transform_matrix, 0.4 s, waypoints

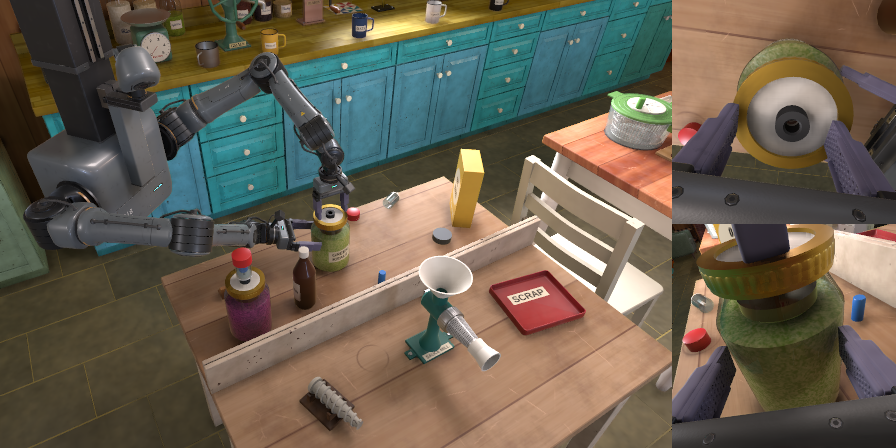R 513 231 122, 79 56 -25, 58 -82 0, 94. L 557 270 210, 3 0 -100, -67 -74 -3, 79. Base. Camera 984 -870 1180, -26 72 -64, 94 35 2
right matrix: 0.203 0.577 0.791 0.513 0.144 -0.817 0.558 0.231 0.969 0.000 -0.249 0.122; gripper: 0.094
left matrix: 0.742 -0.670 0.033 0.557 -0.670 -0.742 0.005 0.270 0.021 -0.025 -0.999 0.210; gripper: 0.079
base: 0.000 0.000 0.000

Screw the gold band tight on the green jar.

right matrix: 0.205 0.588 0.782 0.517 0.146 -0.809 0.570 0.236 0.968 -0.003 -0.252 0.122
left matrix: 0.084 -0.996 0.001 0.543 -0.996 -0.084 -0.002 0.263 0.002 -0.001 -1.000 0.189; gripper: 0.083
